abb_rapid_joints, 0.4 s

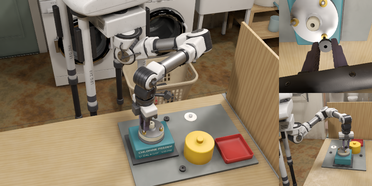R joints -37 112 78 110 65 92 -160, 642 -172 172, 0 -1 -100, 99 -11 0, 23. Torso joints 593. Base. Camera 1411 -679 1110, -64 41 -65, 54 84 0
MoveAbsJ [-36.7,111.8,78.5,110.1,65.3,92.4,-160.1], vmax, fine, tool0;
g_MoveTo 23.3;
Set_torso [592.9];
Set_base [0.0,0.0,0.0];

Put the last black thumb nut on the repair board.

MoveAbsJ [-27.8,108.7,82.1,98.5,69.8,94.6,-138.7], vmax, fine, tool0;
g_MoveTo 10.4;
Set_base [0.1,0.1,0.0];
